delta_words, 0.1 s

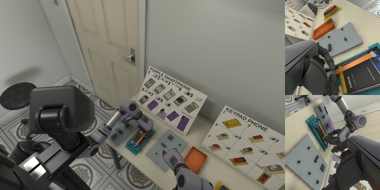R 163 879 320, 35 82 46, -72 -8 69, 72, tips 15 -13 123, 26 105 125, 5 44 74, -11 40 66, -27 38 59. L 27 984 514, 4 100 -4, -88 5 48, 1, tips 15 -34 108, 22 -57 109, 5 -45 65, -12 -42 58, -28 -39 53. Base. Camera 1021, 0 76 64, 100 -1 0

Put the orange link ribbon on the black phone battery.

R close 1t501501500i500500500m500500500r500500500l500500500 L down 3 tipaway 0 close 1t501496498i500504498m500500500r500501501l500500500
